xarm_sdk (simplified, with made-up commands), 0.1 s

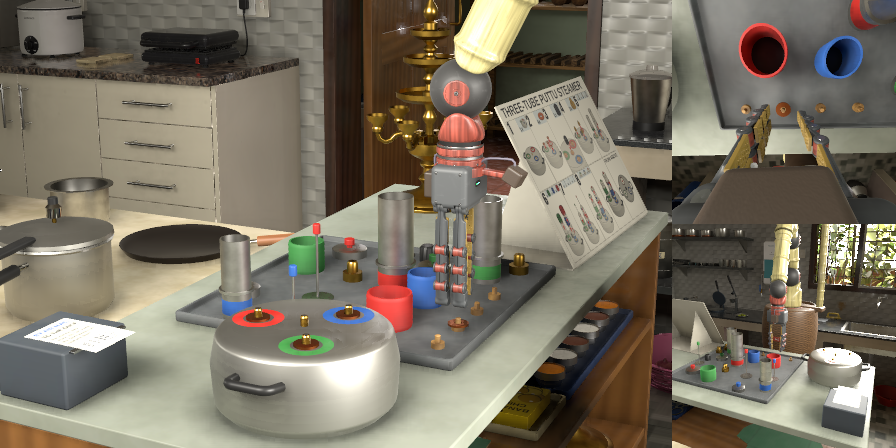R 482 140 72, -1 0 -100, 9 -100 0, 44. Base. Camera -153 1505 571, 50 -82 -26, -85 -52 -1
arm.set_servo_cartesian([481.7, 139.6, 71.5, 180.0, 0.4, 5.1])
arm.set_gripper_position(285)
base.move(0.0, 0.0, 0.0)

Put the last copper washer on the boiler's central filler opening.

arm.set_servo_cartesian([481.5, 139.2, 66.8, 179.8, 0.2, 5.0])
base.move(0.0, -0.1, 0.0)
